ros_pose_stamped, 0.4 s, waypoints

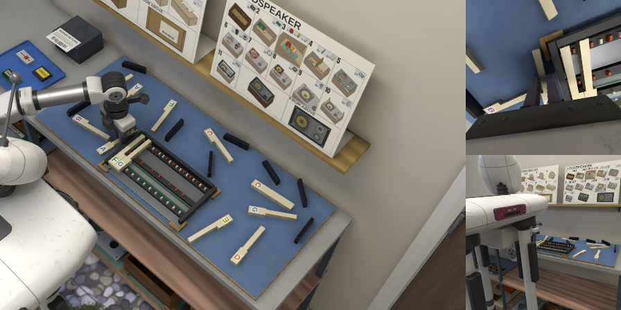R 603 163 33, 0 0 -100, -12 -99 0, 14. Base. Camera -78 -715 1480, 48 33 -81, 65 -76 7
pose: {position: {x: 0.6027, y: 0.1625, z: 0.0332}, orientation: {x: -0.998, y: 0.059, z: 0.000, w: 0.001}}
gripper: {position: 0.0137}
base: {forward: 0.0000, left: 0.0000, turn_left: 0.000}

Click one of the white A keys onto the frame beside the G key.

pose: {position: {x: 0.6027, y: 0.1626, z: 0.0392}, orientation: {x: -0.998, y: 0.060, z: 0.000, w: 0.001}}
gripper: {position: 0.0000}
base: {forward: 0.0000, left: -0.0002, turn_left: 0.000}
